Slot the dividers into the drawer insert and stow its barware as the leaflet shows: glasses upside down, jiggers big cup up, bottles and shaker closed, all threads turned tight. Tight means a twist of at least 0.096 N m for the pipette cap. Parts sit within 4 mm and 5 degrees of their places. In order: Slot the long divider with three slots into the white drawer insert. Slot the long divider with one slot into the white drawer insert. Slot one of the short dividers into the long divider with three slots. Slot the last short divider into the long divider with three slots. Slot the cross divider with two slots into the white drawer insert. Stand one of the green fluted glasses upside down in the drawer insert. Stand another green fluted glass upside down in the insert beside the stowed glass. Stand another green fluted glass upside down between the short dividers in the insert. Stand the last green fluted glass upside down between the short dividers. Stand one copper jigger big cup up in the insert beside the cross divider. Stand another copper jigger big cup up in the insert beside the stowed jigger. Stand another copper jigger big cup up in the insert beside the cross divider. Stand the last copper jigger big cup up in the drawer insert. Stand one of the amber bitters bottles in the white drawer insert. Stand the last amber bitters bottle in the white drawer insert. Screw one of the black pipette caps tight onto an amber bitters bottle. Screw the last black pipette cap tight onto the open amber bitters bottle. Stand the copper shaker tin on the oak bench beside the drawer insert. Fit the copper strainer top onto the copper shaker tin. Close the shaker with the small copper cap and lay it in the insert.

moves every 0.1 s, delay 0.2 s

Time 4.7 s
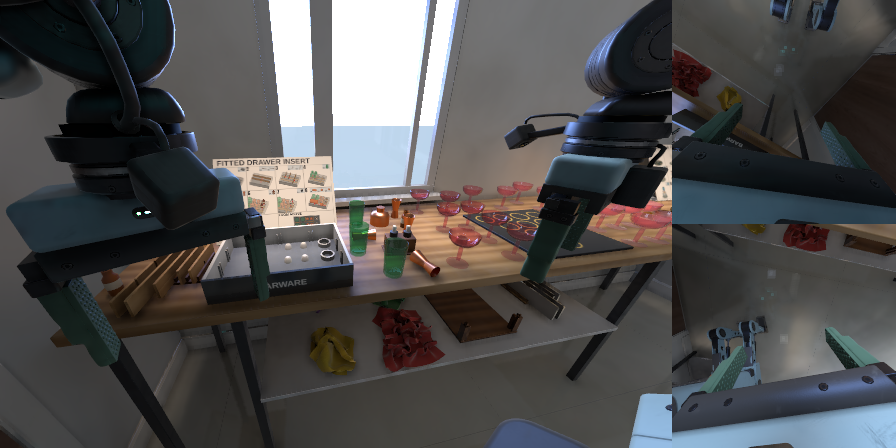C525 R569547311500600499583500556110e629507265 L468548289501600500417501445110e415511235 E466525

hold
R500498500 L500498500e499502502
R500493500e503498504 L500492499e499504505
R500486499e504495507 L501485499e500502507
R501480499e504489506 L501480500e502497506
R501475500e502484505 L500475500e503492505
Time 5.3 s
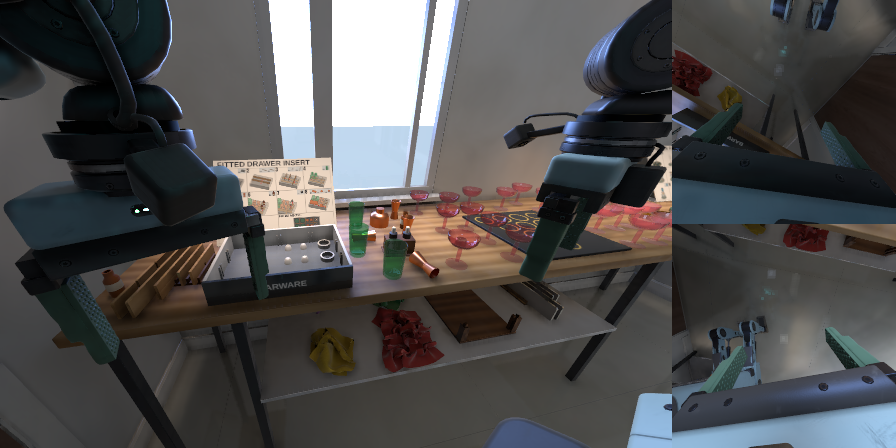C525 R568547311500600499583500556110e629509266 L468548289501600500417501444110e414514237 E466525

R500475500e501483504 L499476500e503489503
R499479500500500500500e501483503 L500479500501500501500e503488502
R500483500e502484502 L500482500e502488501
R500481500e502484502 L500481500500500500500e502487501
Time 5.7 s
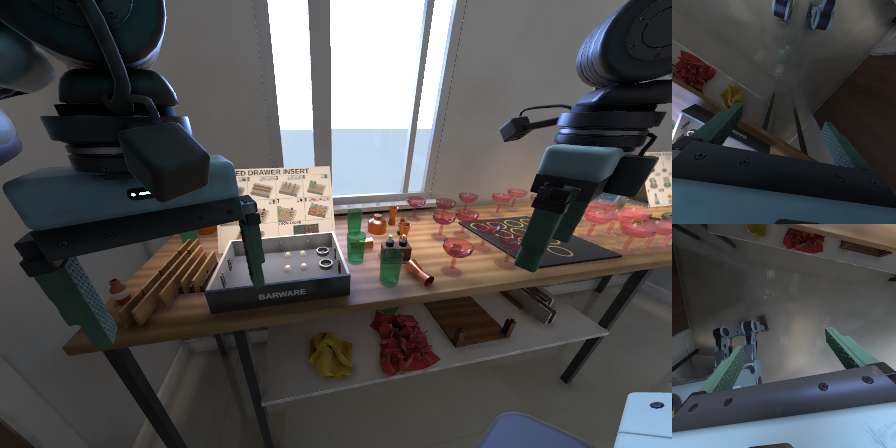C525 R567545313500600499583500556110e629510271 L467546291500600501417501445110e414519241 E466525

R500481500e501483502 L500481500e503486501
R500482500e501483502 L500482500e503486501
R500481500e501483502 L500481500e503486501
R500481500e501483502 L500481500e503486501
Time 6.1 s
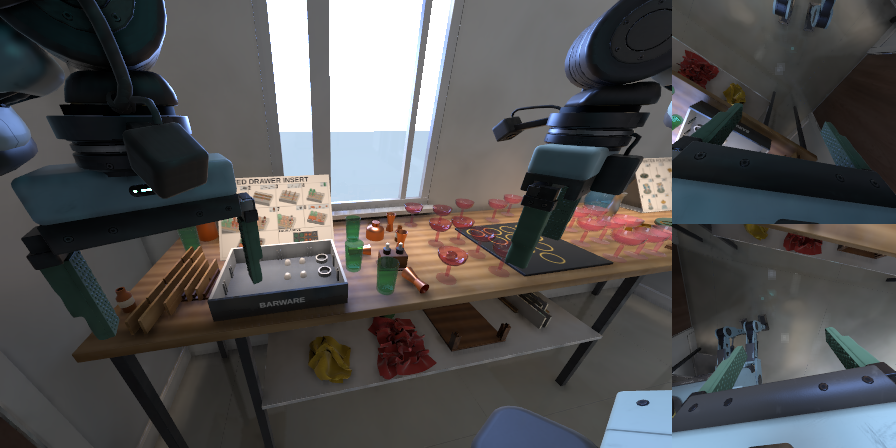C525 R566545315500600500583500556110e628512273 L466546293500600501417501445110e414522243 E466525

R500481500e501483502 L500482500e503486500
R499482501e501484503 L500482501e503486501
R499484501e502484504 L500485501e502488501
R500490501e503487504 L500491501e500492501
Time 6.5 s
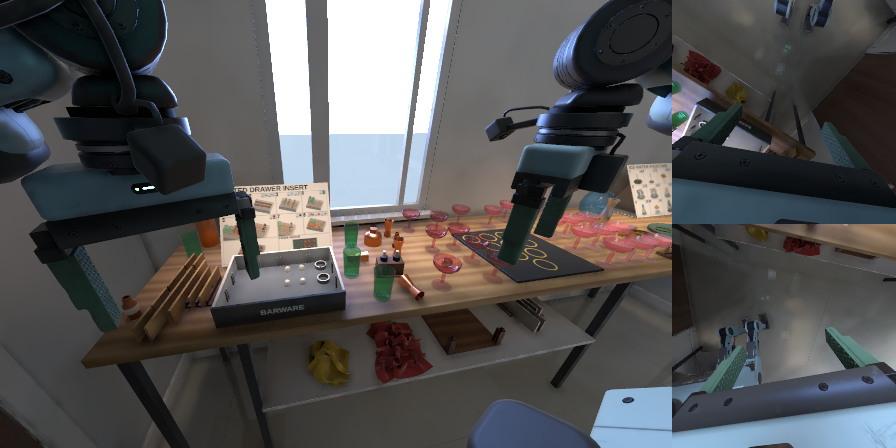C525 R565545317500600499583500556110e627513276 L464546295500600501417501444110e414525245 E466525

Re502494504 L499497501499500500500e500499502
L499501500
R500500500
hold
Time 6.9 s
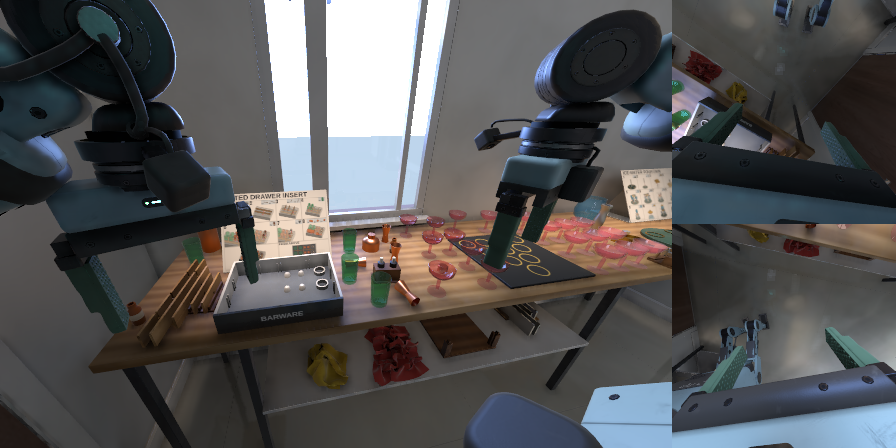C525 R563549319500600499583500556110e626515280 L463550297501600500417500445110e413529248 E466525

hold
hold
B505498497
B513494492
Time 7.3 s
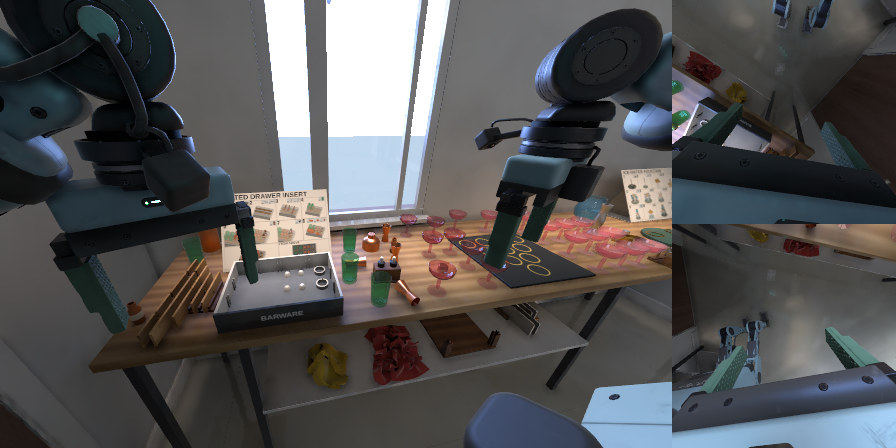C525 R563549319500600499583500556110e626515280 L463550297500600500417500445110e413529248 E466525

B521489486
B530484480
B538480475
B544476472
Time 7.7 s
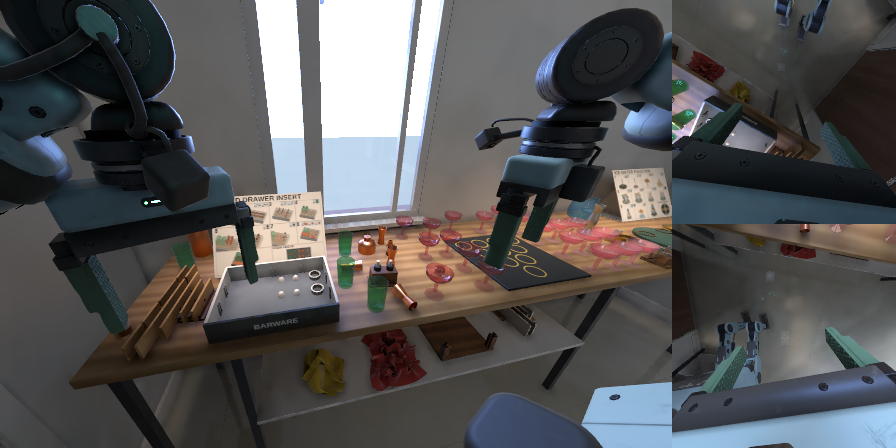C525 R563549319500600500583500556110e626515281 L463549297500600500417501445110e413529248 E466525

B549473468
B553471465
L501500501 B556470462
B558469461
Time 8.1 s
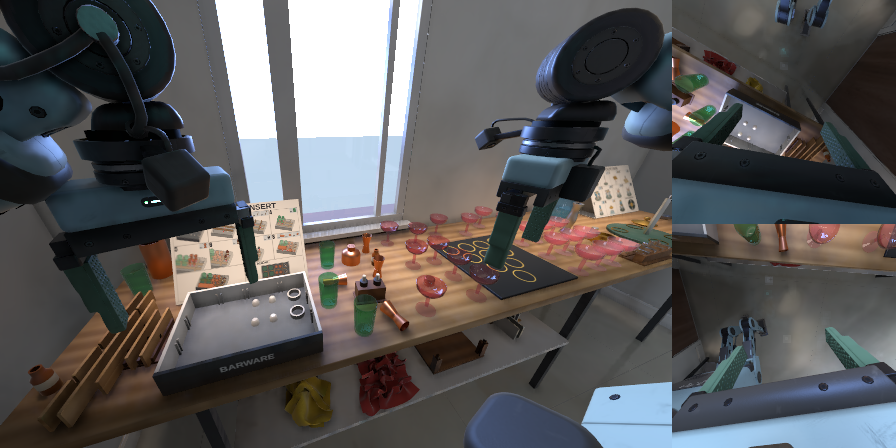C525 R563549319500600500583500556110e626515278 L463550297500600500417500445110e413529243 E466525

B559468461
B558468462
B555470463
B552471465
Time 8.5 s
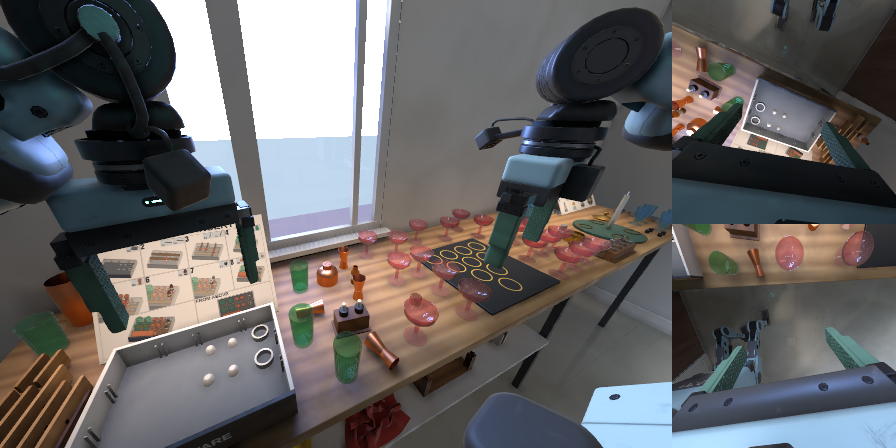C525 R563549319500600500583500556110e626515278 L463550297500600500417500445110e413528243 E466525

B547474469
B541478473
B535482477
B527486482
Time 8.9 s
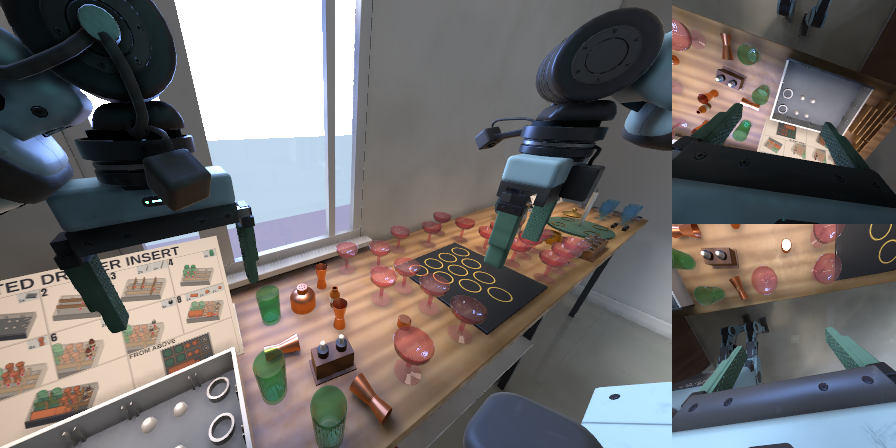C525 R563549319500600499583500556110e626515278 L463550297500600500417500445110e413528244 E466525

B519490487
B510495493
hold
hold
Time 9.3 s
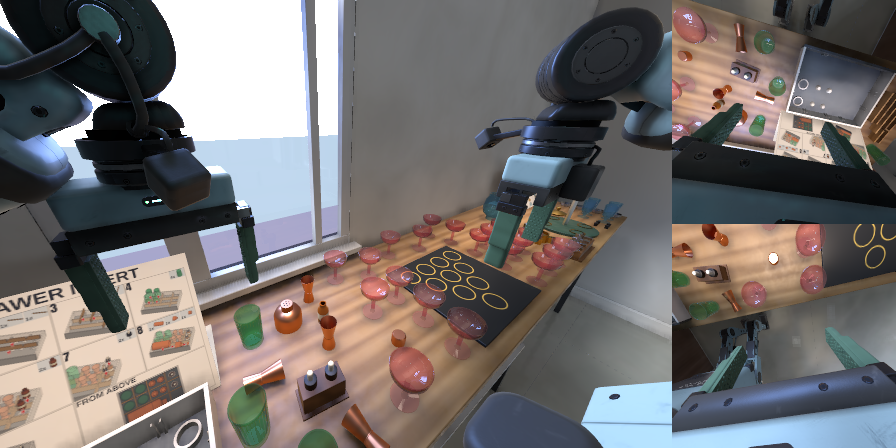C525 R563549319500600499583500556110e626515279 L463550297500600500417500445110e413528246 E466525

hold
hold
hold
E507505
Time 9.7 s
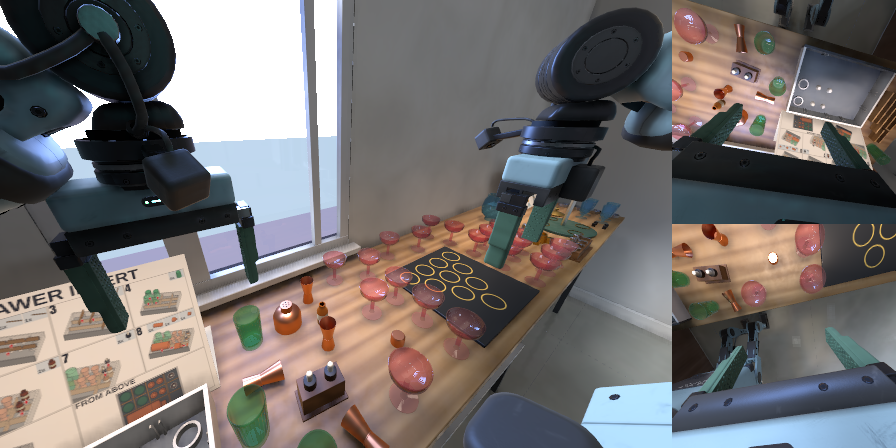C525 R563549319500600500583500556110e626515280 L463549297500600500417500445110e413528248 E466525

E529523
E561548
E590571
E604582
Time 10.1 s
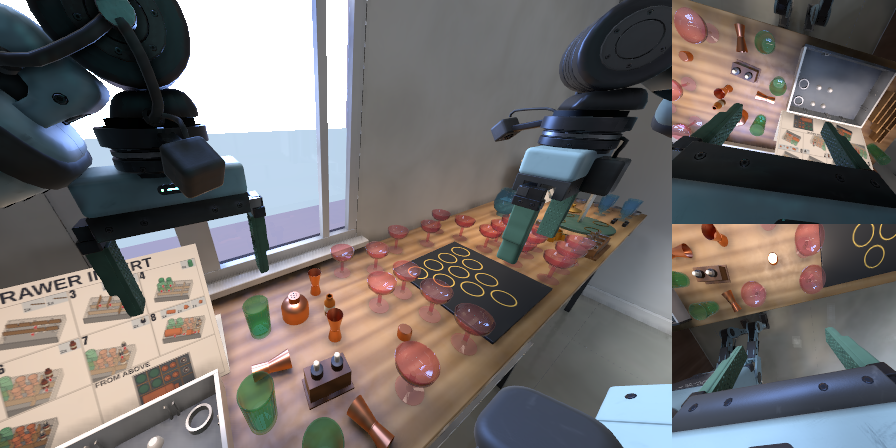C528 R569547314500600499586500551110e630514272 L468548299500600500413500450110e415527254 E470528

E600578
E575559
hold
hold
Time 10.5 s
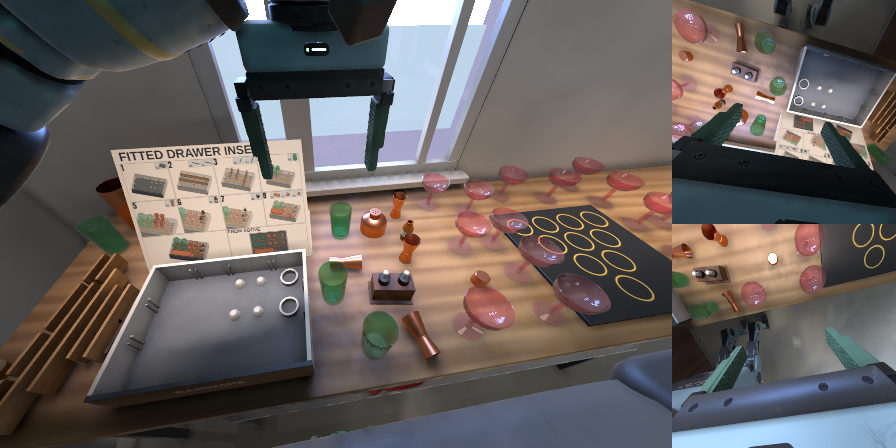C547 R599540280500600500599500511110e636506216 L500541307500600500400500490110e433520287 E494547

hold
hold
hold
hold
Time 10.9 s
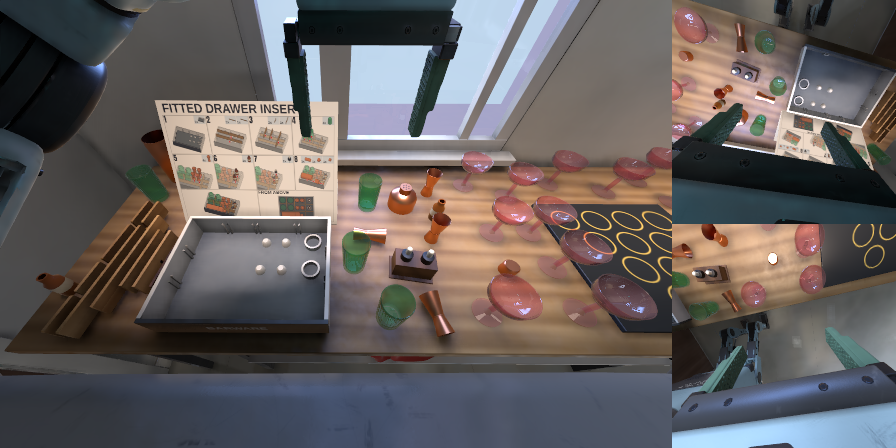C552 R603538270500600500600500501110e634505203 L508539308500600500400500500110e439518294 E500552

hold
L483508501500492500460e477495498
L466517502500484500460e455487493
L459520502500482500460e449484488
L459520502500481500460e453485485
L461519502500481500460e458494487
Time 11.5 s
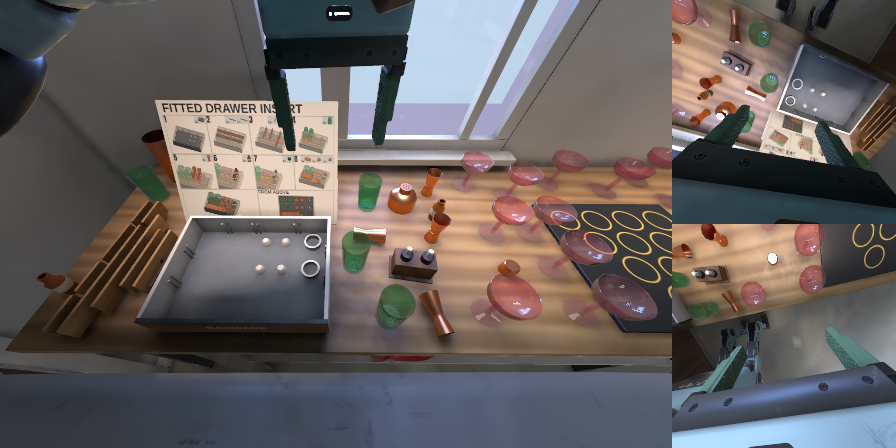C552 R603538270500600499600500501110e635505203 L496545308500600500402500481078e424514292 E500552

L462519502499482500460e461505490
L461519502499482500469
L460520502500481500500
L461520502500481500500
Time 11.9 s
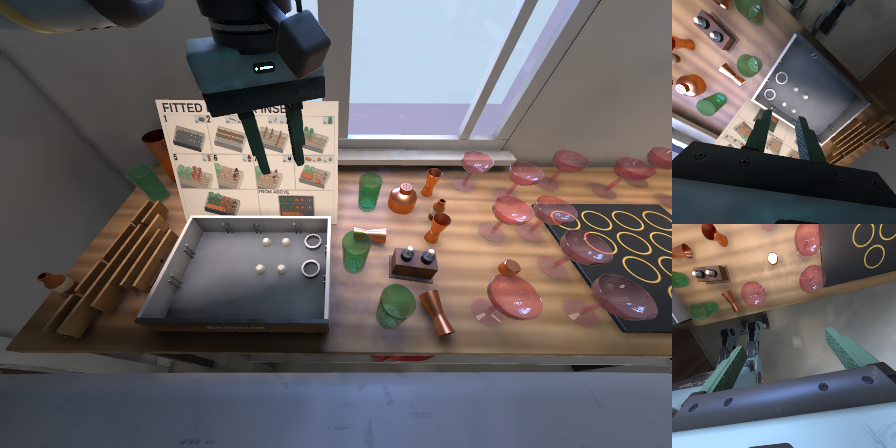C552 R603538270500600500600500501110e634505203 L481553309500600500410500457027e410513287 E500552

L461519502500482500500
L461519502500482500500e468510483
L461520502500481501500
L461519502500482501500
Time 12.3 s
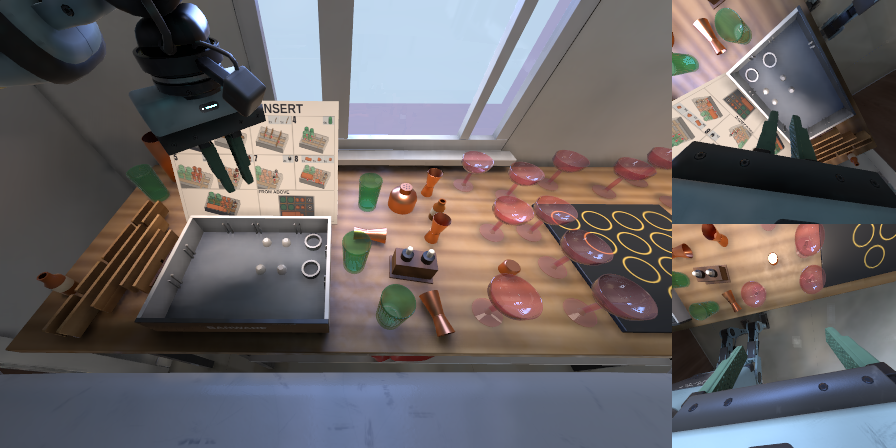C552 R603538270500600500600500501110e634505203 L461563310501600500428500431018e390520280 E500552

L461519502500482500500
L461520502500482500500
L461520502500481500500
L461519503500481500500e477512477
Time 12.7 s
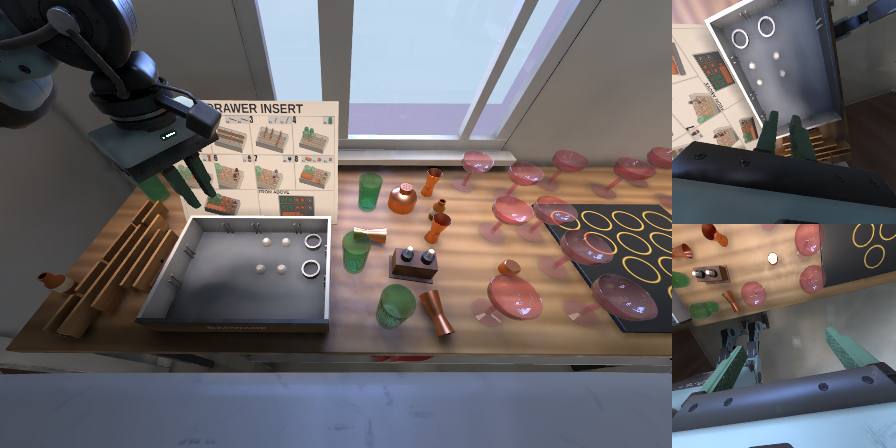C552 R603538270500600500600500501110e634505203 L443572311500600500450500413018e378527271 E500552

L461519503500482501500e479511477
L460519502500482501500e481512477
L461520502500482500500e483511477
L461520502500481500500e484512477
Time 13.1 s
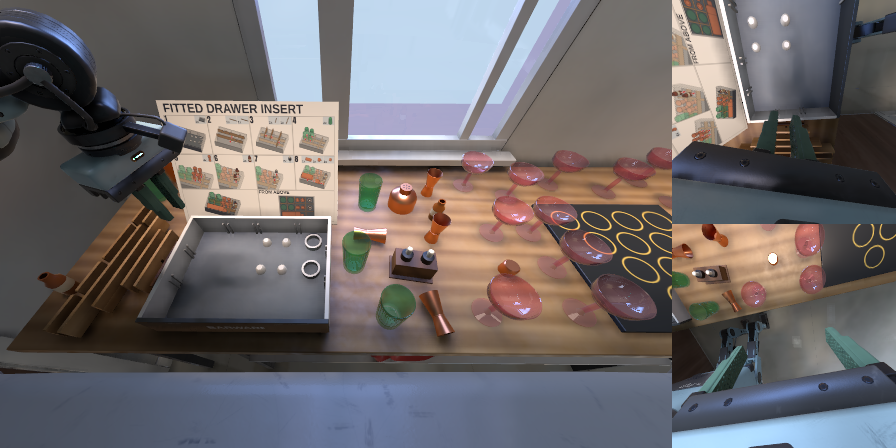C552 R603539270500600500600500501110e634505203 L426581312500600500477500403018e368533261 E500552

L461519502500481500500e486515479
L461520502500482501500
L461519502500482501500
L461519502500482500500
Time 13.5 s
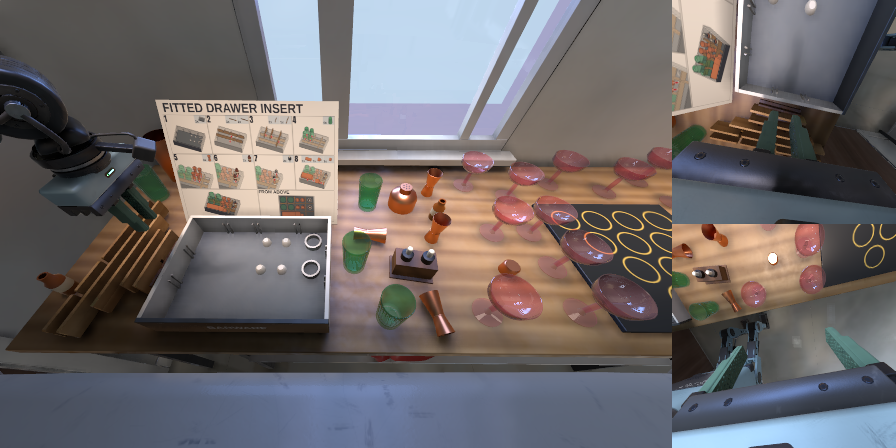C552 R603538270500600500600500501110e634505203 L411588313501600500502500400018e363537253 E500552

L461520502500481500500
L461520502501482501500
L461520502501482501500
L461519502500481500500
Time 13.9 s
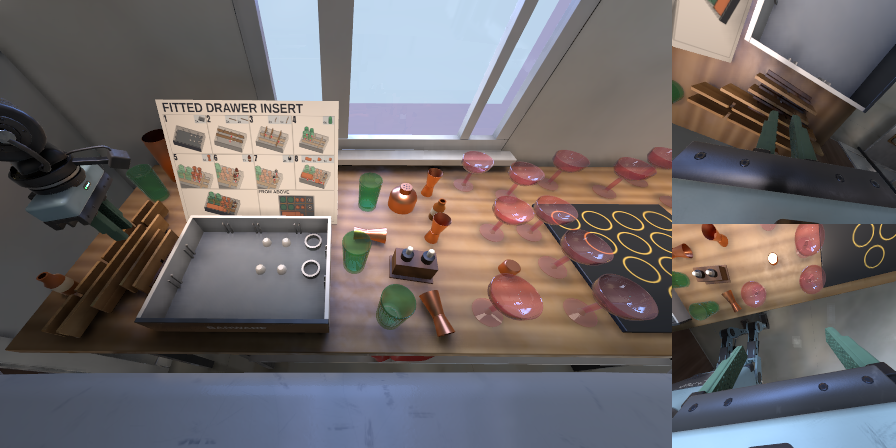C552 R603538270500600500600500501110e634505203 L391598314500600500533500406018e359543243 E500552

L462519502500482500500
L467522502500485500500
L475523502500485500500
L487514501500471501500
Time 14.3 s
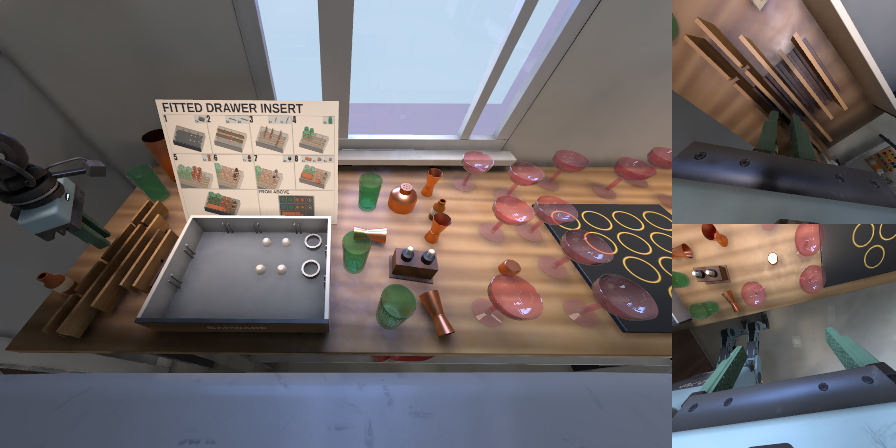C552 R603538270500600500600500501110e634505203 L376606314500600500555500417018e357545240 E500552

L496505500500455501500e500499501
L500500500501451501500e500497501
L501499500501455501500
L500500500500470500500
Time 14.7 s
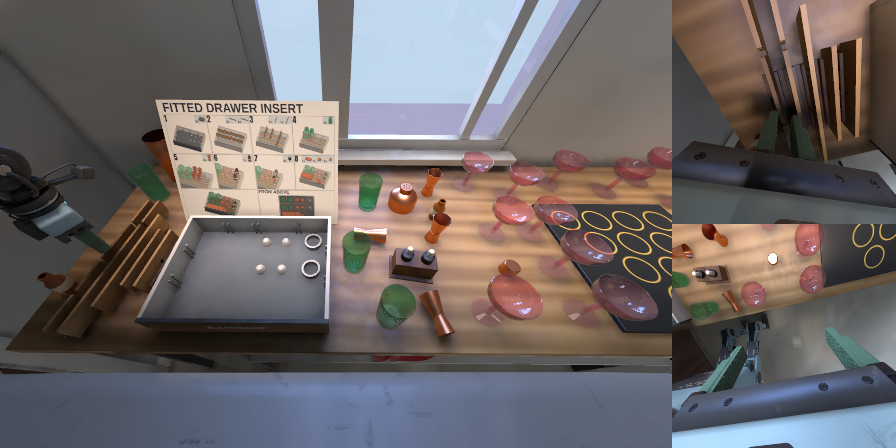C552 R603538270500600500600500501110e634505203 L371611315500600500589500455018e357546239 E500552

L500500500500485500500
L500500500500494500500
hold
hold
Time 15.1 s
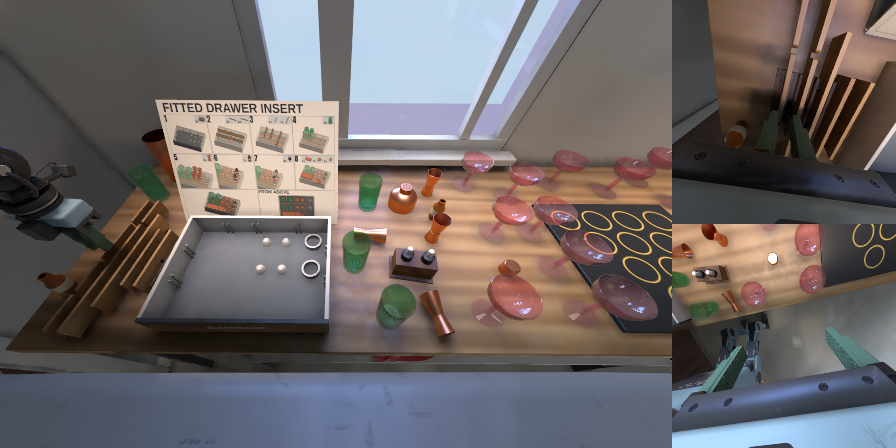C552 R603538270500600500600500501110e634505203 L371611315500600500600500492018e357546239 E500552

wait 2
L498502498
L496505497
L496511497
L498517499
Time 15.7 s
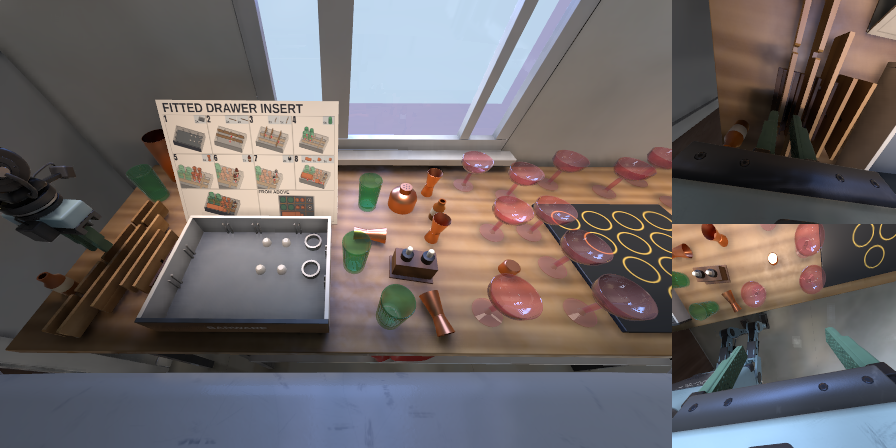C552 R603538270500600500600500501110e634505203 L370612314500600500600500493018e357546239 E500552

L500517500
L501512501
L500508500
L500505500
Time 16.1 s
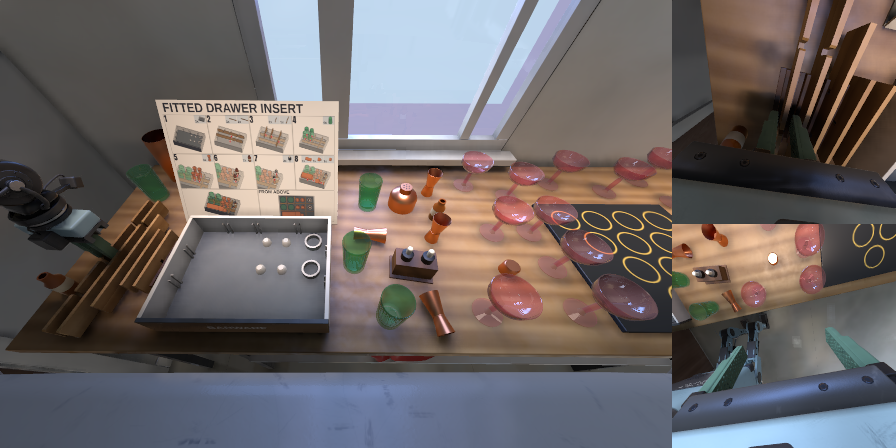C552 R603538270500600500600500501110e634505203 L370618314500600500600500493018e357547239 E500552

hold
L500501500
L500500500500500500482
hold
hold
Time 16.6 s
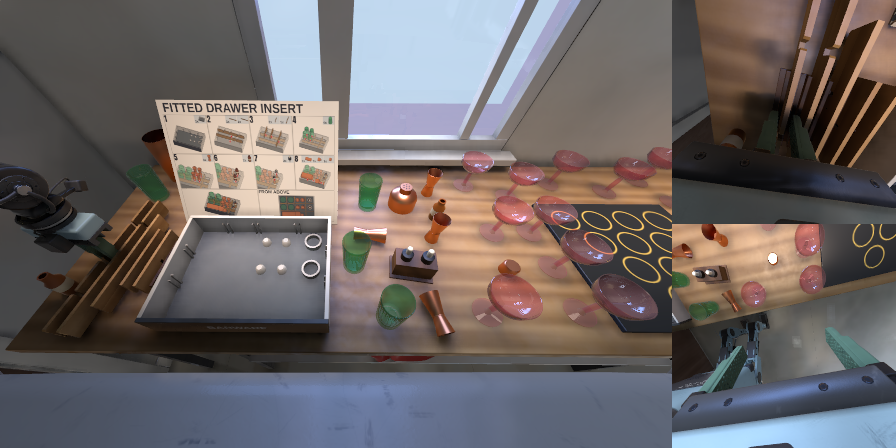C552 R603538270500600500600500501110e634505203 L370620314500600500600500493018e357548239 E500552

hold
hold
hold
L500486500
L500470500
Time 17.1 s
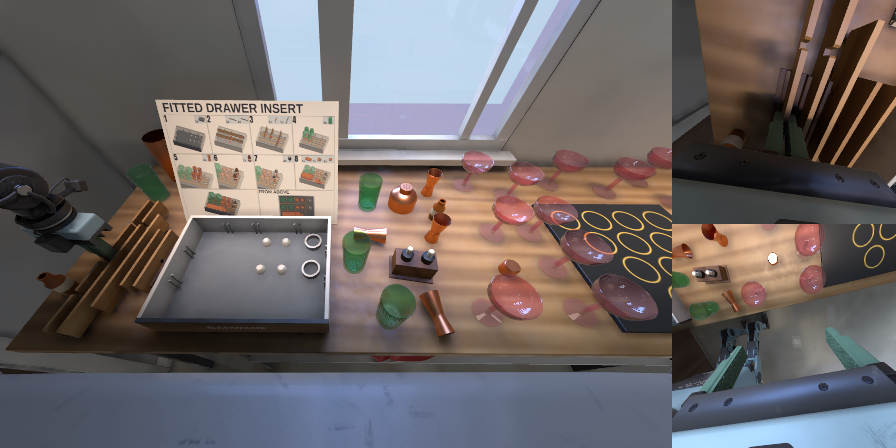C552 R603538270500600500600500501110e634505203 L370620314500600500600500493005e357548239 E500552

L500461500500501500500
L503461500500503500500
L515471501500509500500
L527483501499515501500e501493506
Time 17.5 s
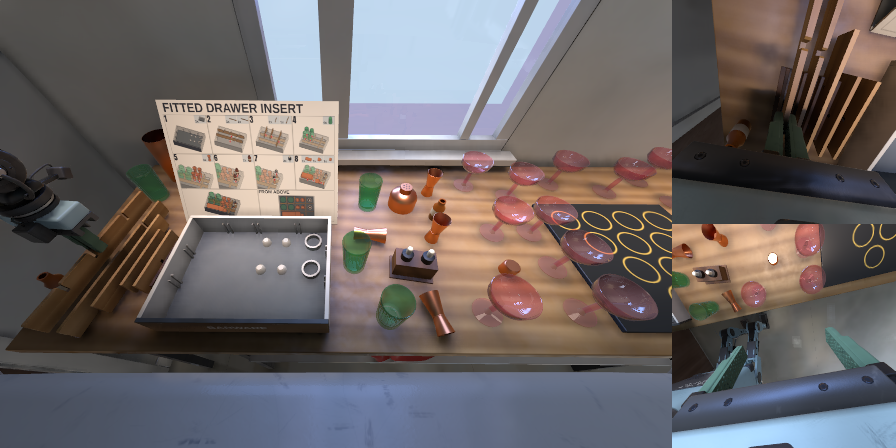C552 R603538270500600500600500501110e634505203 L370607314500600500600500491005e357545238 E500552

L533492502499518501500e503493511
L536496502500519500500
L536499502500518500500
L536499502499518500500
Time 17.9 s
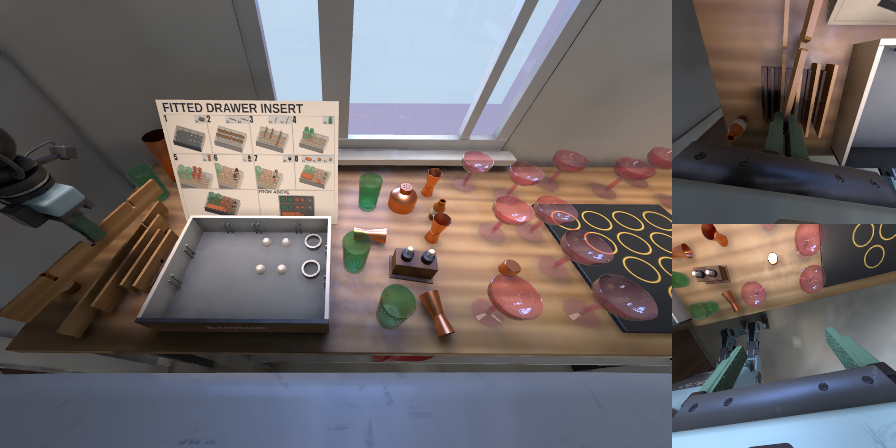C552 R603538270500600499600500501110e634505203 L380600314499600500596501472005e358543240 E500552

L537500502499518500500
L536500502500518500500
L536500502500518500500
L536500502500518500500
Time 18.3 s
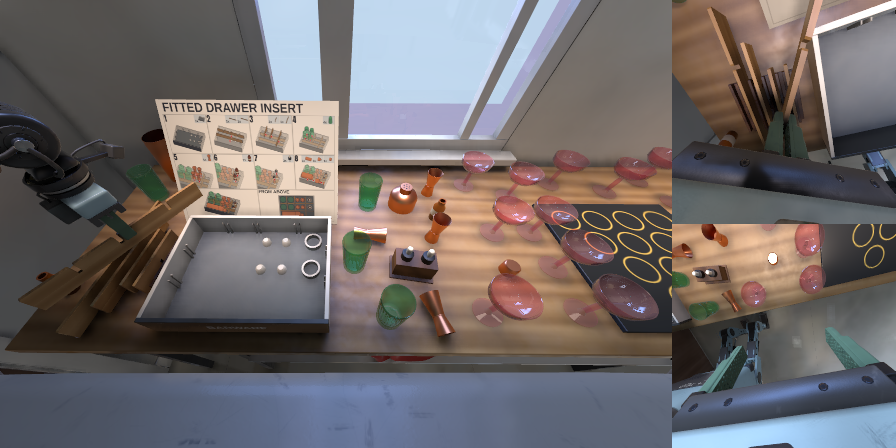C552 R603538270500600500600500501110e634504203 L396600315498600499584501447005e360542247 E500552

L536500502499518500500e511494521
L536500501499518500500e513494522
L536499502500518500500e513496521
L536500502500518500500e515496522
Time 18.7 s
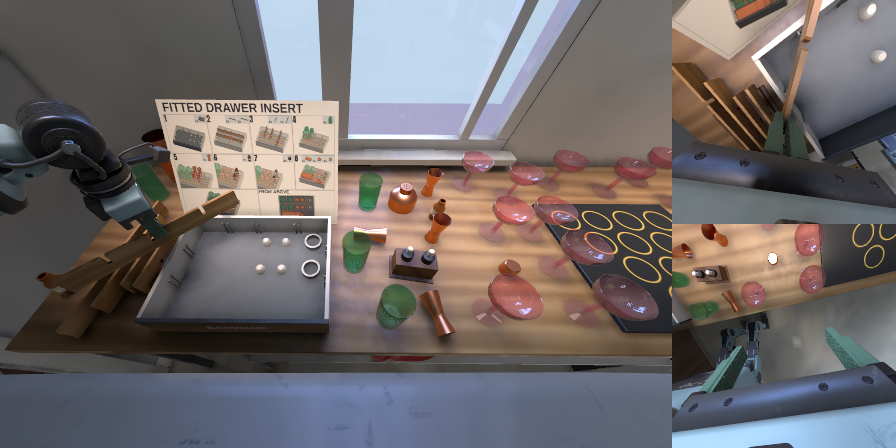C552 R603538270500600500600500501110e634504203 L414600316498600499563501423005e366540259 E500552

L536500502499518500500
L536500502499518500500
L536500502500517500500
L536500502500517500500
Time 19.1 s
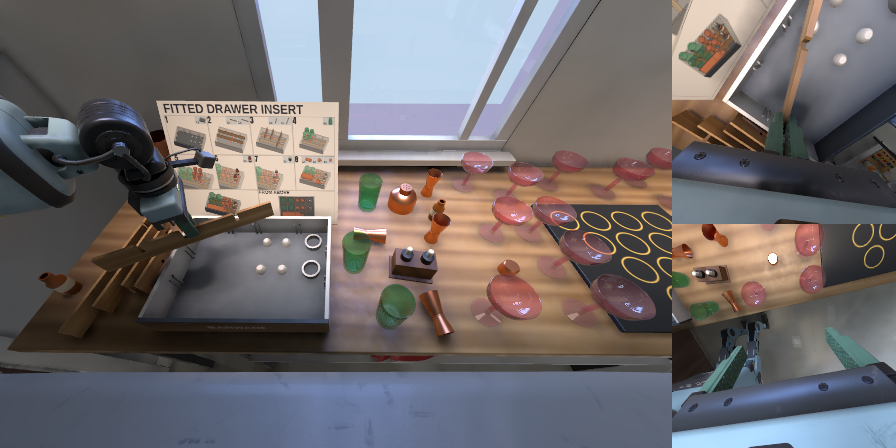C552 R603539270500600500600500501110e634505203 L428600317497600499543501410005e371540267 E500552

L536500502500518500500
L535501502500518500500e523497521
L529505501500514500500e520498517
L520508501500510500500
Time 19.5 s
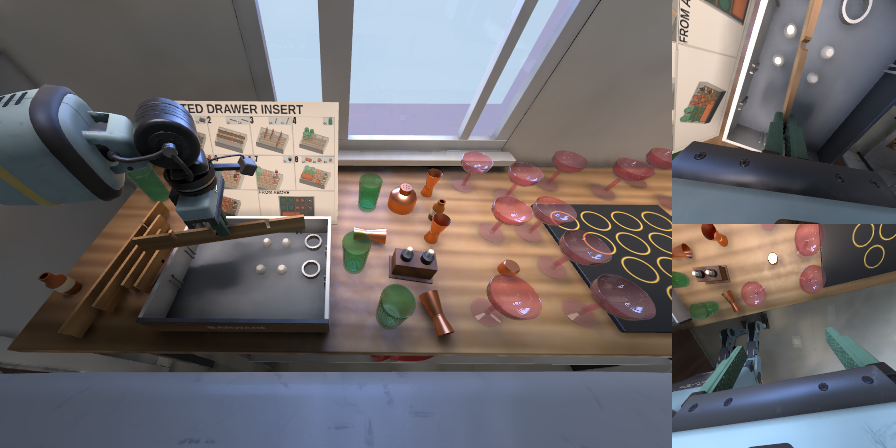C552 R603539270500600500600500501110e634505203 L444601318497600500517500401005e381540277 E500552

L512506501500506499500
L505503500500503500500
L502501500500501500500
hold
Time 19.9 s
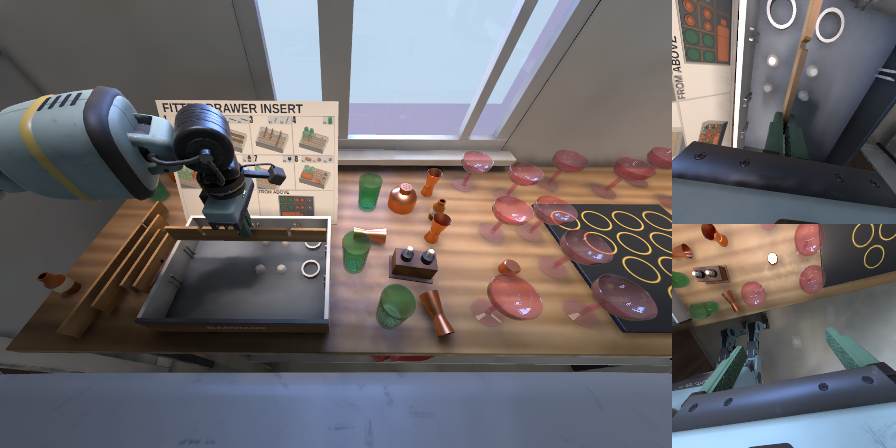C552 R603538270500600500600500501110e634505203 L454603318497600500500500400005e387539282 E500552

hold
hold
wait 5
L498499499
L496498498
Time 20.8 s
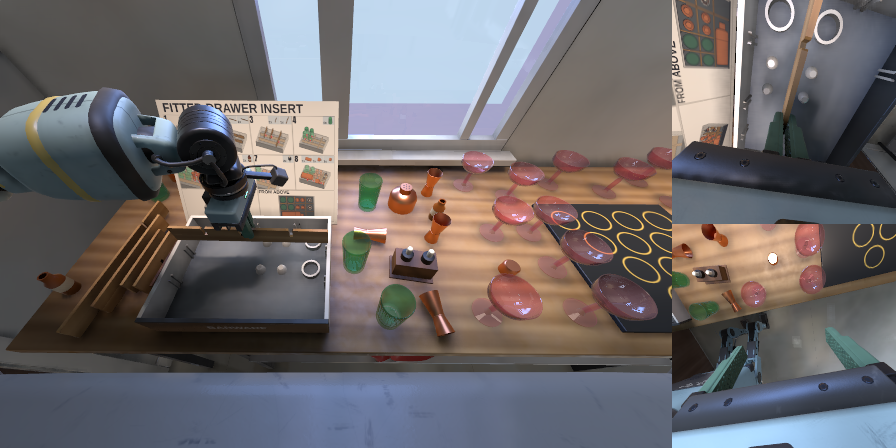C552 R603538270500600500600500501110e634505203 L455603318497600500499500400005e388539283 E500552

L497499498
L499502499
L500506500
L501508500
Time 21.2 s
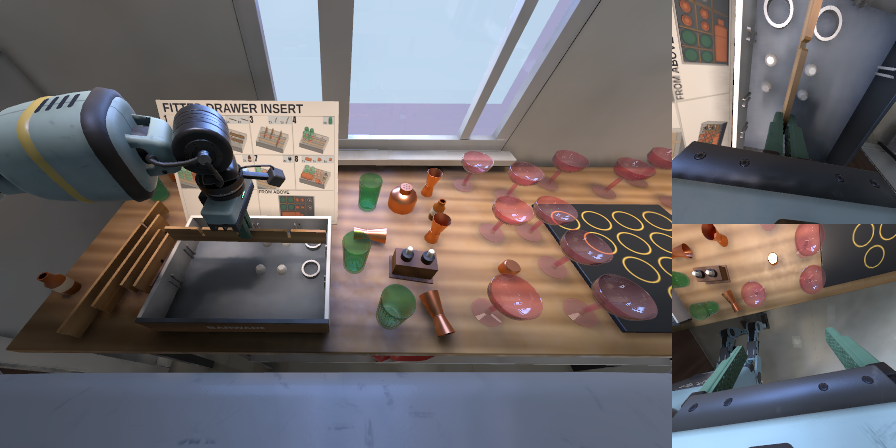C552 R603538270500600500600500501110e634505203 L453603317497600500499500400005e387539282 E500552

L502506500
L502504501
L501505501500500498500
L500507500500500496500
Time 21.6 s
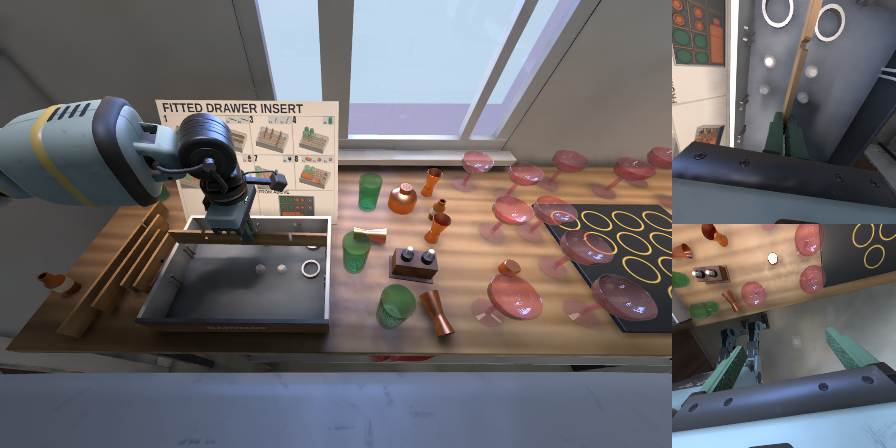C552 R603538270500600500600500501110e634505203 L454606317497600500499500400005e387541282 E500552

L500511500
L500515500
L500518500
L500522500
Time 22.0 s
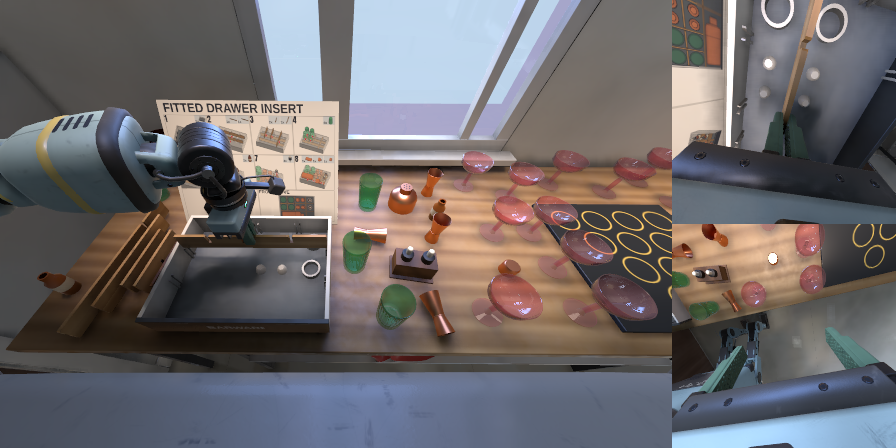C552 R603538270500600500600500501110e634505203 L454610318500600500499500400005e386543281 E500552

L500523500
L500520500
L500511500
hold
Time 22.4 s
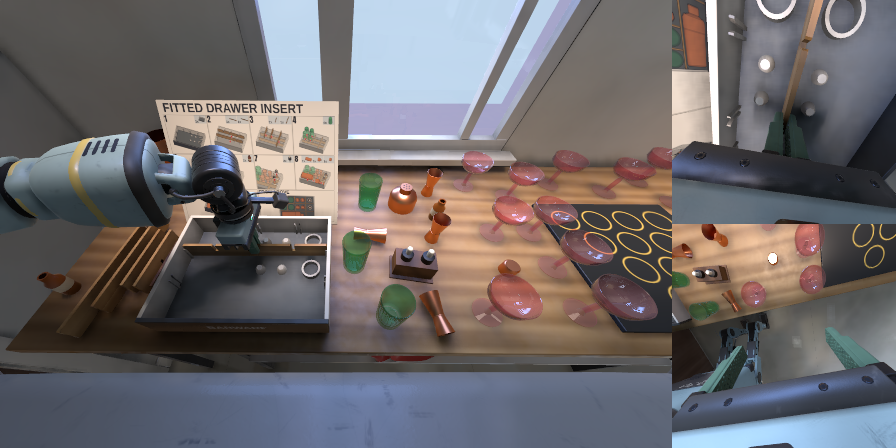C552 R603538270500600500600500501110e634505203 L454619318500600500499500400005e386548282 E500552

hold
hold
L500502500500500500511
hold
hold
